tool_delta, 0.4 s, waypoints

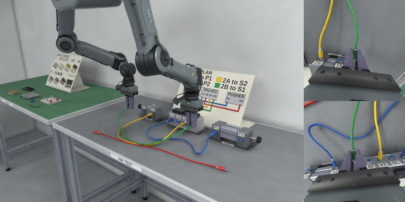R 158 510 1221, 0 100 0, -70 0 71, 13. L -146 511 1523, -1 100 0, -71 -1 70, 13. Base. Camera 591, -2 30 95, 100 5 0

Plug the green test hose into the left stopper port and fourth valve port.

R492506507500500500487 L493497507500500500487 B500500500
